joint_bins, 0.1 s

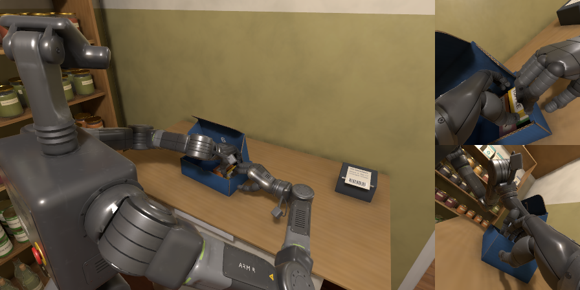R joints 46 37 -42 76 143 -73 -88, 475 -96 930, -6 82 -57, -4 57 82, 31, tips 15 24 124, 21 70 125, 4 70 125, -12 71 121, -28 73 109. L joints 73 10 -78 105 16 -101 82, 513 -37 943, 30 3 -95, -95 -8 -30, 64, tips 15 -8 125, 24 -87 126, 6 -87 125, -10 -40 66, -22 -39 60. Torso joints 267. Base. Camera -101 -500 1469, 66 57 -49, 66 -75 1

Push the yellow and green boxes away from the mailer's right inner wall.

128 128 128 128 128 128 128 73 128 128 128 128 128 128 127 128 129 128 128 128 128 128 128 128 128 128 126 128 130 127 222 128 133 128 128 123 128 128 124 128 128 128 128 128 128 128 128 128 128 128
